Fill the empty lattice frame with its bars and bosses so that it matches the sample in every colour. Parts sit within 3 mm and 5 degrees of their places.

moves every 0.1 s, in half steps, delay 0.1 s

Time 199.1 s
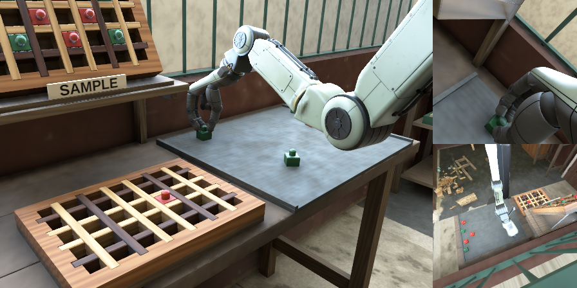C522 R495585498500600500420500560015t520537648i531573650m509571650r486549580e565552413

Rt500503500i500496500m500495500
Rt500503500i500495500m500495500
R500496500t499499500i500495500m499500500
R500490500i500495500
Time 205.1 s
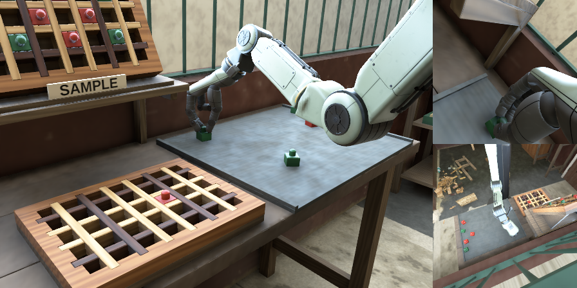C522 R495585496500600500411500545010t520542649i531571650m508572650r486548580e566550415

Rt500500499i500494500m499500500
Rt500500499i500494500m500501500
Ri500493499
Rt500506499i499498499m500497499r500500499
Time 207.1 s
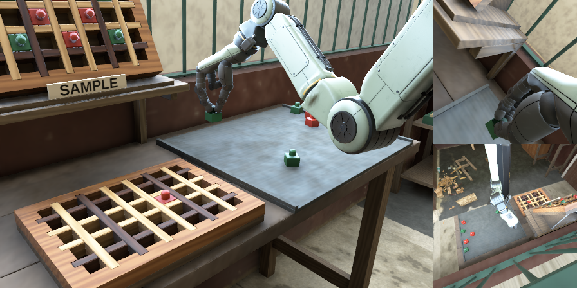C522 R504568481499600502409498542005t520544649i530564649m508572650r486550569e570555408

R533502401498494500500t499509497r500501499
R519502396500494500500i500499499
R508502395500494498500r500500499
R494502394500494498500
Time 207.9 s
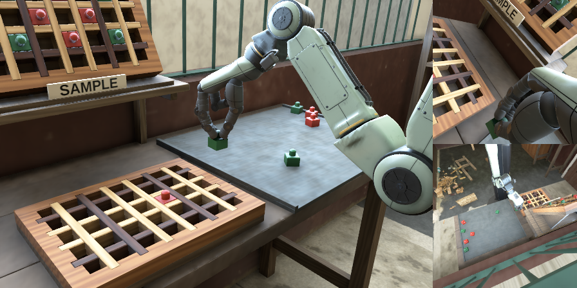C522 R501569437498600503406497535004t520545648i530564649m508572650r486552568e580565381

R432504420500494502500
R429510431500494502500
R429518442499494502500
R447526460499496502500
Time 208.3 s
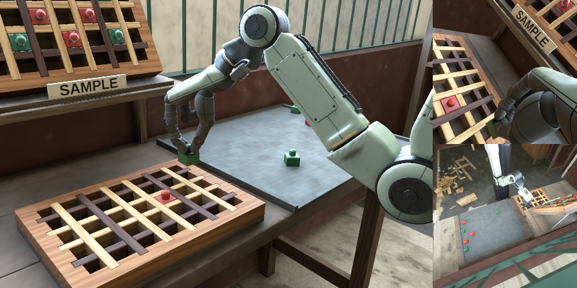C522 R485571421498600504405497530004t520545648i530564649m508572650r486552568e577565378

R469530477
R489520490
hold
R500500502t498506498i500500501
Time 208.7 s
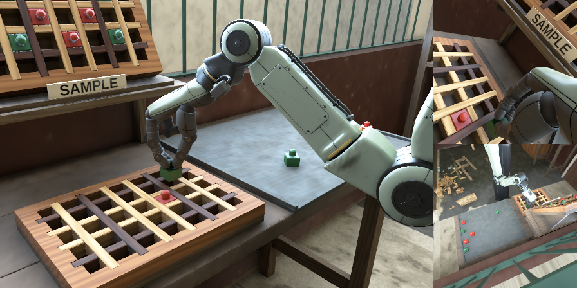C522 R481575418497600504405496530004t520545648i530564649m508572650r486552568e577565376

Rt498505498m500494497
Rr500500501
hold
R500502500500498502500t499506499
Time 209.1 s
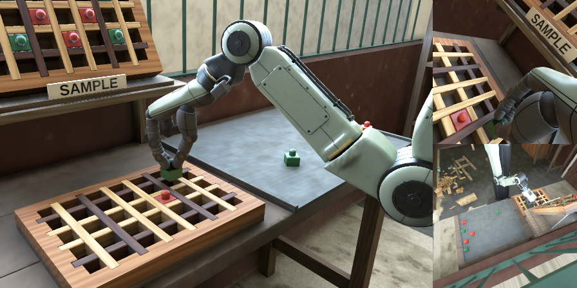C522 R481575418497600504405496530005t519544648i530564650m508571650r486552568e577565376

R500508500499494502500
R500514500
R500518500498498500500
R500520500
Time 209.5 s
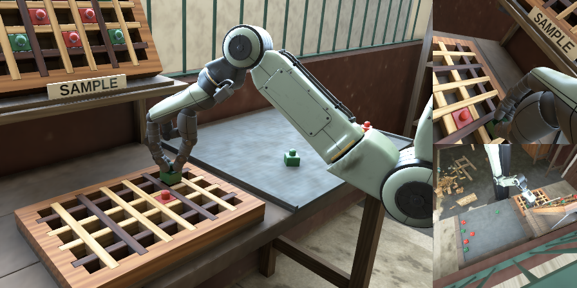C522 R481578418495600502404495527005t519544649i530564650m508571649r486552568e579565376

R500524500
R500528502t498508497
R498522500m500496499
R500510500t498507498
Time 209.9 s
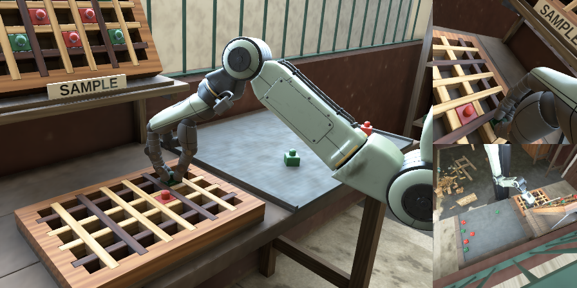C522 R481583418496600502404495527005t519543649i530565650m508571650r486552568e581565375

R500502500
R500502500i500500499
hold
hold
R500500500t499503499m500497499
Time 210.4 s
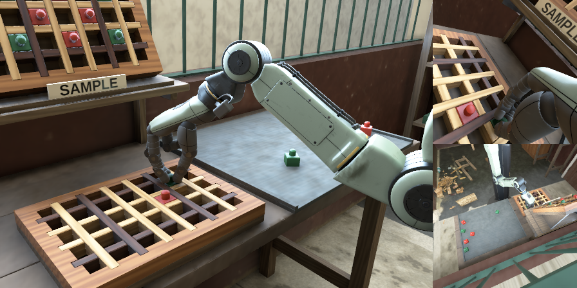C522 R481583418496600502404495527005t519544649i530565649m508572650r486552568e581565375

Rt500499500i500500501m500499500
Rm500501500
Rt500499500i500501500
R500498500t500499500i500501500m500501500
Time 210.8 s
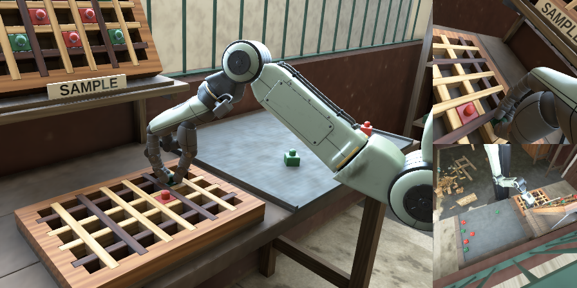C522 R481583418496600502404495527007t519543649i531566650m508573651r486552568e581565375

R502492501t500498500i500502500m500501500
R510476506t500495500i500506500m500505500
R522464513t500492500i500511500m500508499r500498505
R547466529500504500500t500491500i500512500m500509499r500497508
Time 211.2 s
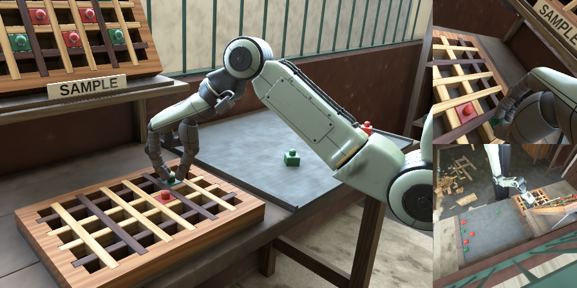C522 R483579419495600502404495527014t519539649i530569650m508576650r486551569e580565375

R569476542500508498500m500505500r500497508
R578488548500508498500m500501500r500499506
R580498548500506498500m500498500
R582500547497506497500r500500502
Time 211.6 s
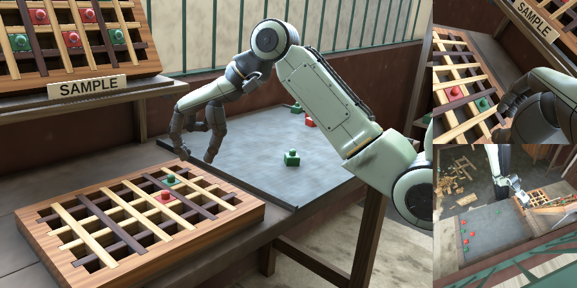C522 R498575428495600502405495532030t519532649i531580650m508582650r486548578e586566374

R583500549499508496500
R581502552499508496500
R581502550499508496500
R583502549499508496500
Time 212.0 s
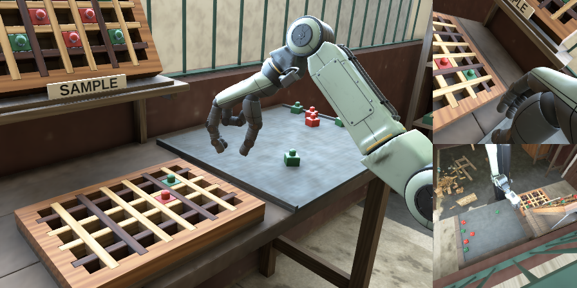C522 R516575439497600501407496537029t519532649i531580650m508581650r486548579e589566373

R583502549499506496500
R581502550499506496500
R581504550499508496500
R578506548499508496500
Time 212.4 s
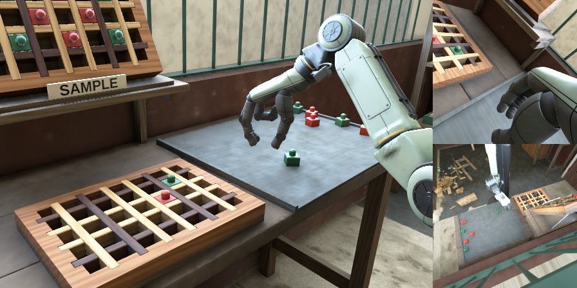C522 R534575450498600500409498542029t519532649i531580650m508581650r486548579e590566375

R571510544499506496500
R552518534499506496500
R532522521
R517514508
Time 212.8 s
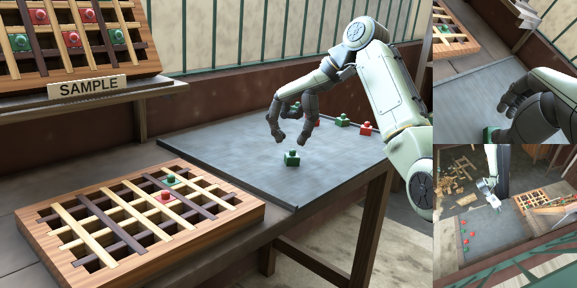C522 R548578458499600499411499546029t519532649i531580650m508581650r486548579e591566377

R505504503
hold
hold
R500514500t501503500i500498500m500499500
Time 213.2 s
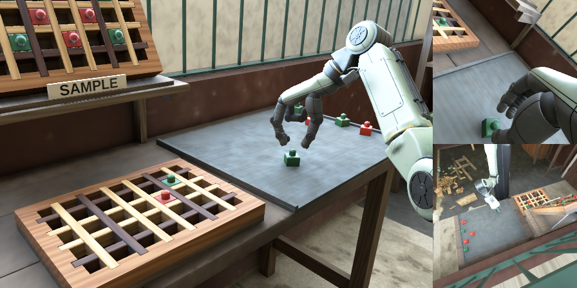C522 R549579459500600500411500546029t519532649i531580650m508581650r486548579e591566377

R502528500502500500500t501506500i500495500m500495500
R502528500i500495500
R500518500t500505500i500495500m500495500
R500510500t500505500i500495500m500495500
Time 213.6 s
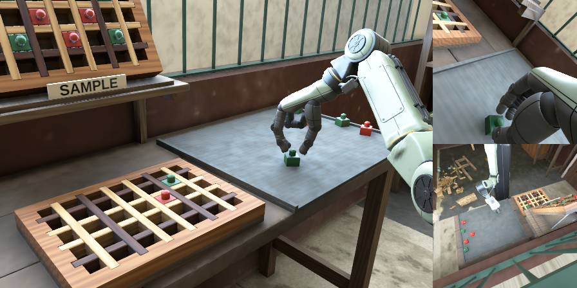C522 R549584459500600500411500546019t520537649i531575650m508576650r486548579e592566374

Rt500505500i500495500m500495500
Rt500505500i500494500m500495500
Rt500505500i500494500m500495500
Rt499500500i500499500m500495500
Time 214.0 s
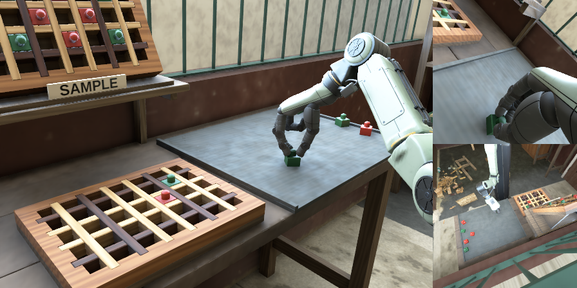C522 R549585459500600500411500546009t520542649i531570651m508570650r486548579e592566374

Rt500502499i500497499m500499500
Rt500506498i499496499m500499499
Rt501509497i499495498r500500497
R500496498m500498499r500500496
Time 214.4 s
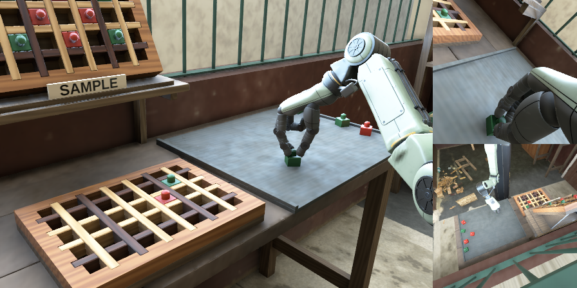C522 R549585459500600500411500546007t519542649i531568651m508569650r486548579e592566374

R500490500t501508498
R498468500i499496499r500500497
R495446497r500500497
R481438480500494500500
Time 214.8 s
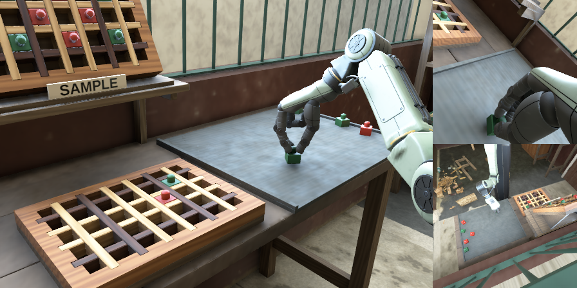C522 R549580459500600501411500546006t520543649i531568650m508569650r486548575e591566377

R463442460500486500500m500497498r500501497
R448460441500478500500t501508498i499495498m500496498r500501497
R437482429500474500500t501509497r500501497
R431494425499474502500r500501497
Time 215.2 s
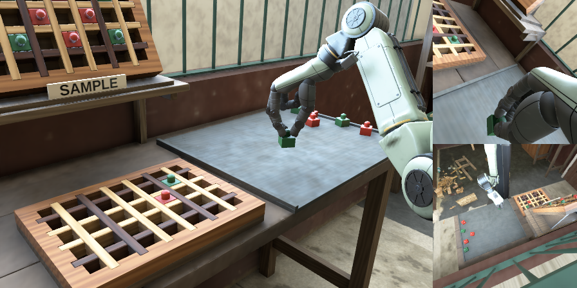C522 R540569449500600502406499535006t519543649i531568650m508569650r486549571e590566378

R431498425499474502500
R431502425499472502500r500502498
R431502425499472502500
R431500425499474502500
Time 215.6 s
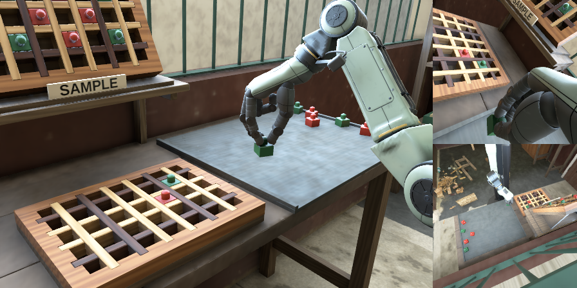C522 R524569432499600501401499515005t520544648i531568650m508569650r486551568e589566374

R429500425499474504500
R429502425499472504500
R431504425499472502500
R434510428499474502500
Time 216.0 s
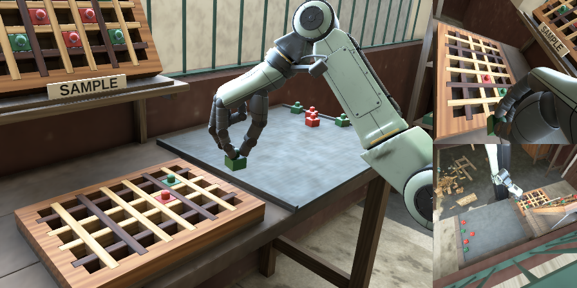C522 R509569415498600502400498494005t520544648i531568650m508569650r486551567e586566374

R440518435499476504500
R457526453499482504500
R475530473499490502500
R489520488
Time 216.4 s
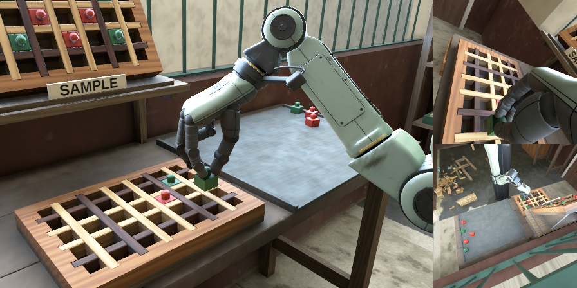C522 R498573402497600501402498479005t520544648i531568650m508569650r486551567e586566373

hold
Rt501508498
Rt501506499i499496499m500497499
R500502500498500500500r500500501
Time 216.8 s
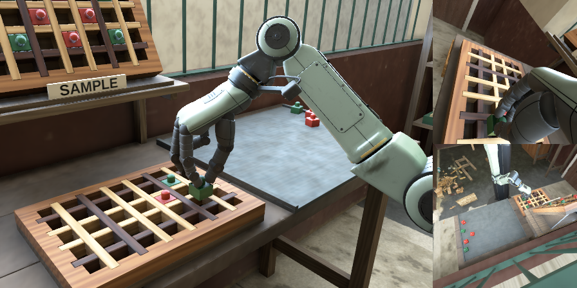C522 R497575402497600501403497478005t520543649i531568650m508569650r486551567e586566372

R500508502494498500500
R500512506489496499500
R499514504
R500518502498500499500
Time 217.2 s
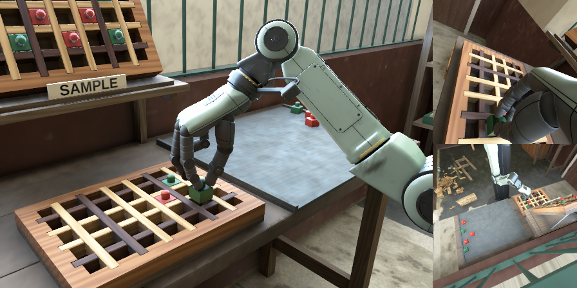C522 R497577402497600496403496476006t520543649i531568650m508569650r486551568e586566373

R501522498
R500524500
R500520500
R500514500
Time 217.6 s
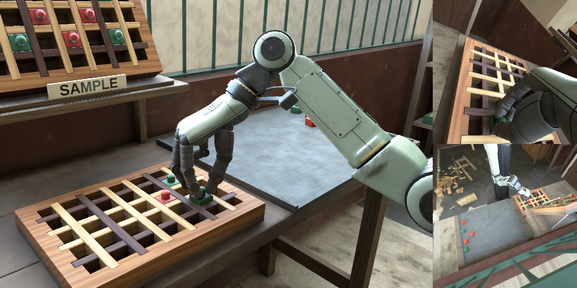C522 R497582402498600495403497476006t520543649i531568650m508569650r486552568e587566372

hold
R500502500
hold
hold
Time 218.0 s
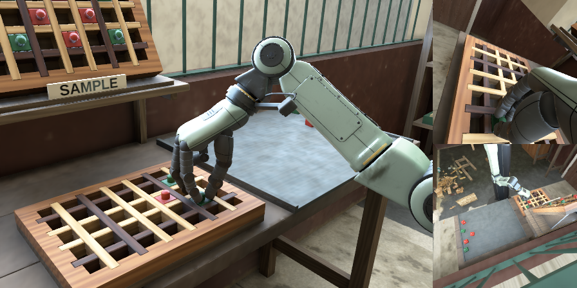C522 R497583402498600495403497476006t520543649i531568650m508569650r486552568e588566371

R500500500t501505498i499497499m500498499
R500498500t500502500i500499500m500499500
R500498500498500500500t500499500i500501500m500501500
hold
R500498500t500499500i500501500m500501500
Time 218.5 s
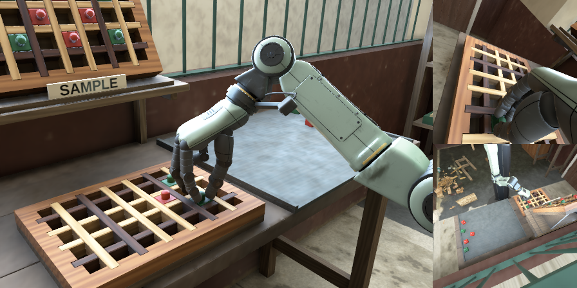C522 R497583402498600494403496477008t520542649i531569651m508570650r486552568e588566372

R500492502t500499500i500501500m500501500
R505476513t500497500i500503500m500503500
R510462531500502500500t500494499i500507499m500507499r500499503
R521466559502504500500t500492500i500510500m500510500r500499506
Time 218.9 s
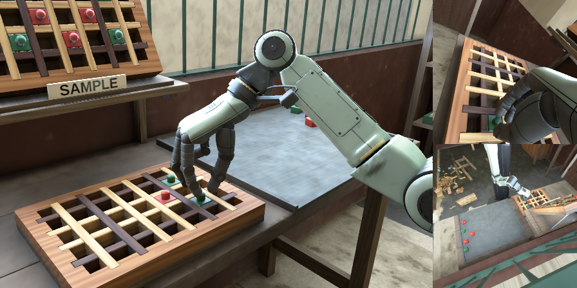C522 R498578405497600494403496477015t520539649i531572650m508573650r486551569e585566374

R533480580502504500500t500493500i500508500r500499506
R540490591500504498500m500503500r500499506
R542496593500506498500r500498505
R544500592501506498500r500498504
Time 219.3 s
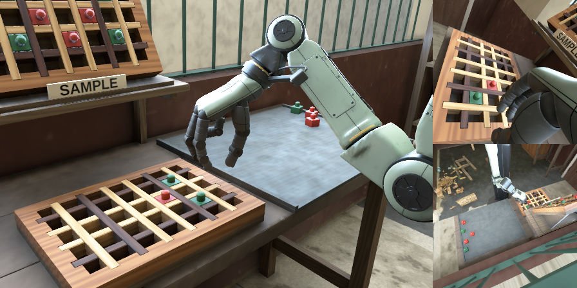C522 R506575425497600495402496481029t519532649i531580650m508580650r486549577e582565382

R545500590503506497500
R549500589501506498500r500500501
R551502588502506500500
R553502588504504499500
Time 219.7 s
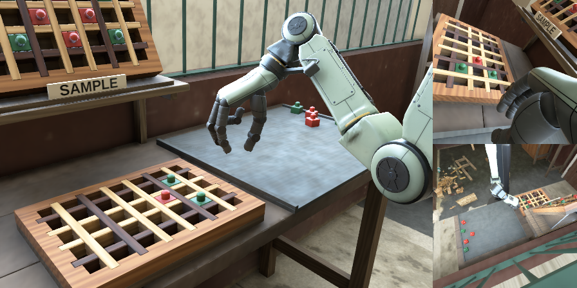C522 R517575444497600495401496485029t519532649i531580650m508580649r486548579e581563391

R555500585503506497500
R555500585501506498500
R557500585501506498500
R558500582501506498500
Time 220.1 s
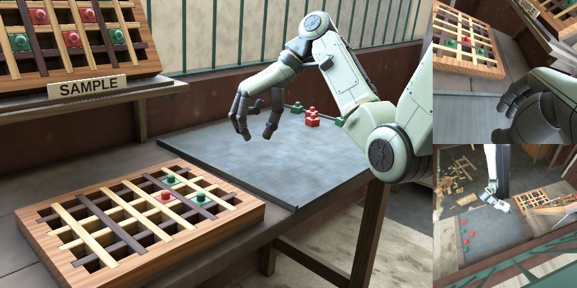C522 R530575464497600496401497489029t519532649i531580650m508580649r486548579e583560402

R558500582501506498500
R558500582503506497500
R560500582
R559500580501504498500
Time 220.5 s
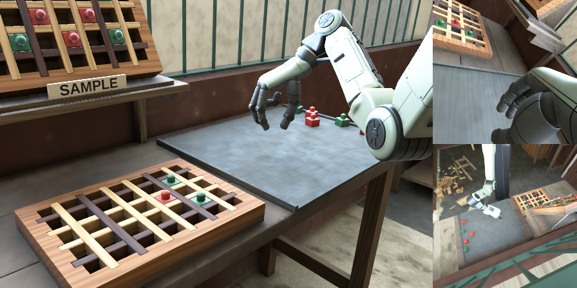C522 R543575482498600497400498493029t519532649i531580650m508580649r486548579e586555414

R559500580502506500500
R562500581504506499500
R562500581503506497500
R557498580501506498500
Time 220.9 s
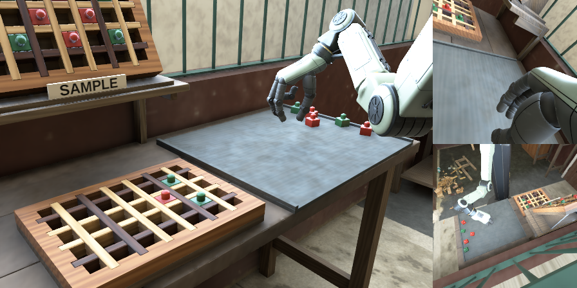C522 R557576500498600498400498497029t519532649i531580650m508580649r486548579e591547427

R557498580502506500500
R558500582504506499500
R558502582503506497500
R552504576503506497500
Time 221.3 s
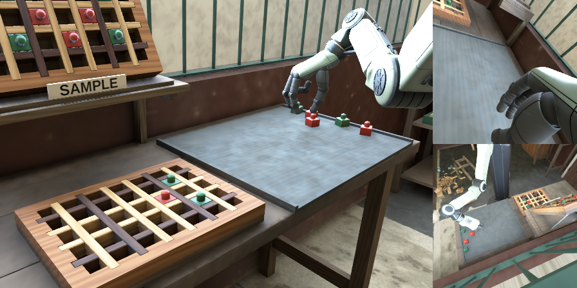C522 R570576519499600498400499502029t519532649i531580650m508580649r486548579e597536441

R544506569504506499500
R535512557
R524518539
R514516521501502498500
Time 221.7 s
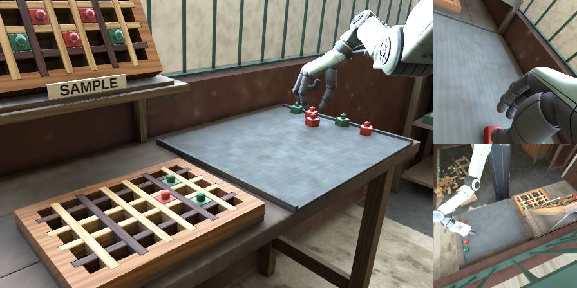C522 R578579531499600498400499504029t519532649i531580650m508580649r486548579e601523451

hold
hold
hold
hold
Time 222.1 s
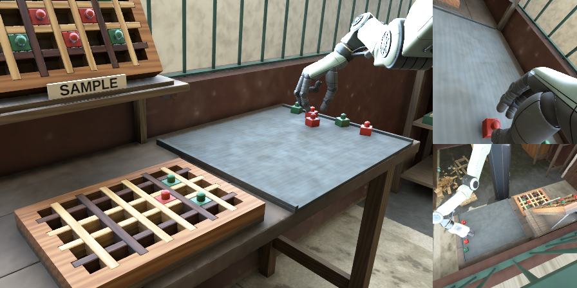C522 R579579532500600499400500505029t519532649i531580650m508580649r486548579e601523451

hold
hold
R499500502
hold
hold
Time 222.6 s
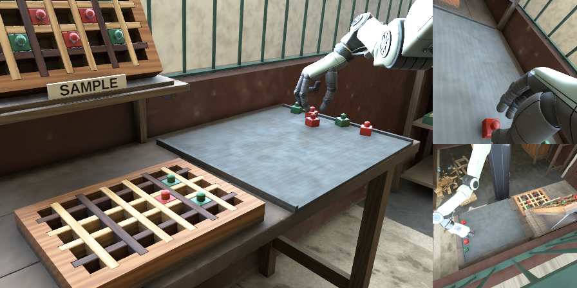C522 R579579532500600499400500505029t519532649i531580650m508580649r486548579e601522451

hold
R501514498502500501500t500504500i500496500m500498501
R501526498t500506500i500494500m500496501
R502526500t500506500i500494500m500495500
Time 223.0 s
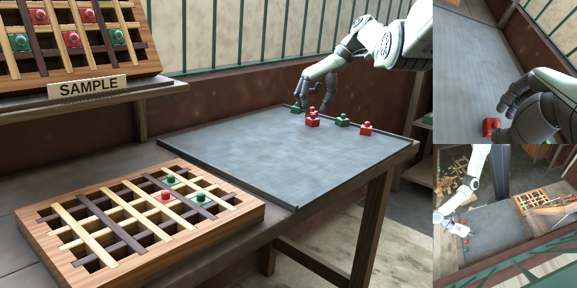C522 R579582532499600500400499505023t520535649i531577650m508578650r486548579e601523451

R500518500t500506500i500494500m500494500
Rt500505500i500494500m500494500
Rt500505500i500494500m500495500
R500500500t500505500i500493500m500494500
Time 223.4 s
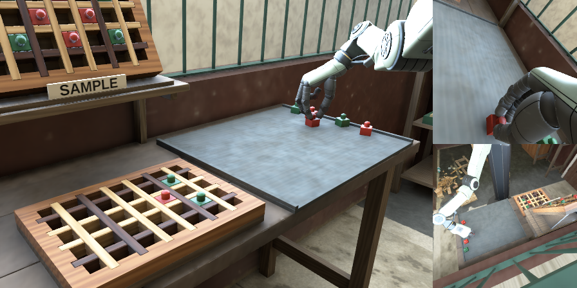C522 R579585532499600500400499505010t520542649i531570651m508571650r486548579e601523451

Rt500506500i500493500m500494500
Rt500503499i499498499m500499499
Rt500507497i498497498m500498498r500500499
Rt501511496i498496497m500497497r500500496
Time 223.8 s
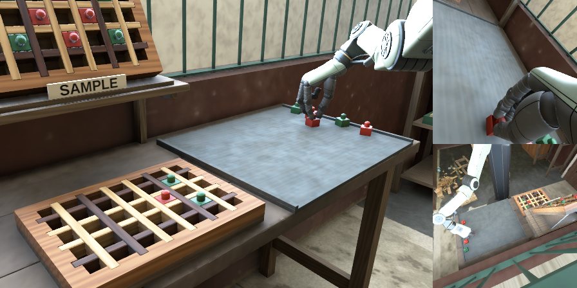C522 R579585532499600500400499505006t519543649i531568651m508569650r486548579e601523451

Rt501510497
R500496500r500500496
R500490500r500500497
R500468500r500500497
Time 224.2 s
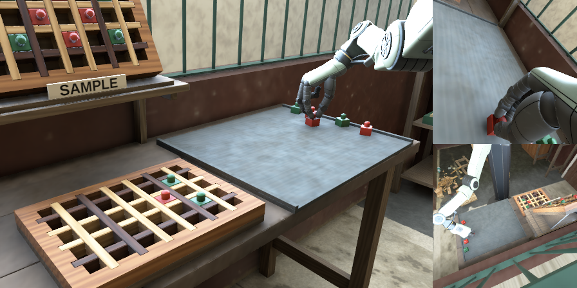C522 R579584532499600500400499505006t520544649i531568650m508569650r486548574e601523451

R497446497r500501497
R483440482
R468446465500498500500m499496498r500501497
R456462447500496500500
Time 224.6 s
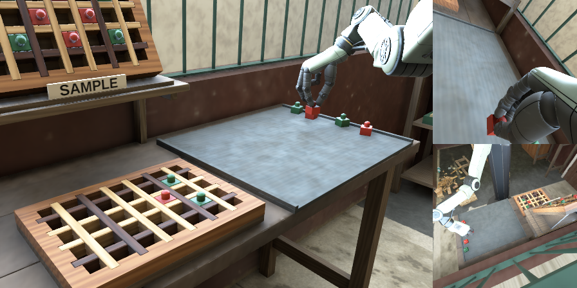C522 R575572528499600501400499504005t520544649i531568650m508569650r486549571e600528447

R444480432498496500500r500501497
R435494424498496500500
R434500420498494500500
R434502418498494500500r500502499
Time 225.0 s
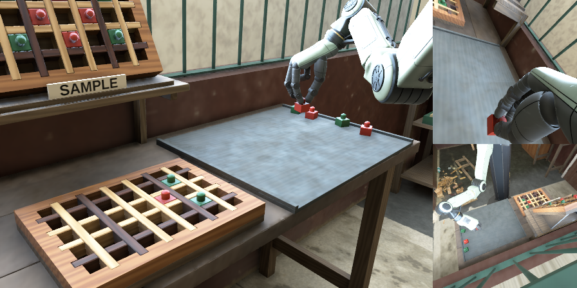C522 R562569512500600501400500501005t519544649i531568650m508569649r486550568e593541436

R434502418498494500500
R436502417
R436502417497496503500
R435502415497494503500
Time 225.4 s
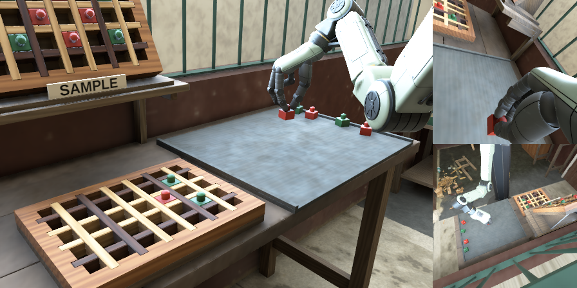C522 R548569494499600501400499498005t519544649i531568650m508569649r486552567e587550423

R435502415498494500500
R436500417498494500500
R436500417499494502500
R436502417499496502500
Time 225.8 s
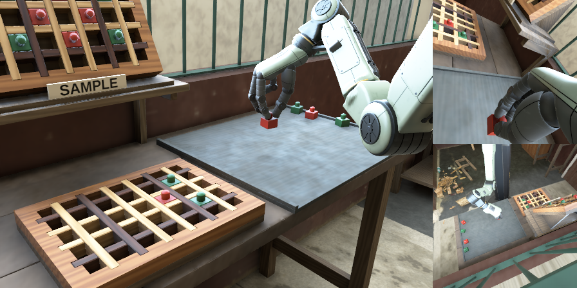C522 R533569475499600501400499493005t519544649i531568650m508569649r486552567e582556411

R436502419498496500500
R434500420498494500500
R434500420499494502500
R434500420499496502500
